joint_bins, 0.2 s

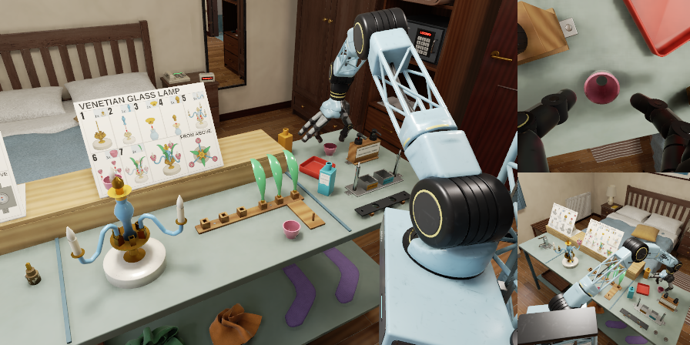R joints 64 58 -11 68 13 55 -103, 358 -792 931, 3 1 -100, 91 42 3, 71, tips 0 -48 176, 30 125 157, 0 46 178, -30 124 157. Torso joints 567. Base. Camera 283 652 1651, 22 -81 -54, -96 -27 1

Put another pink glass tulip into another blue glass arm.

127 132 128 128 128 124 130 119 128 128 128 128 128 128 128 128 128 128 128 128 128 128 128 128
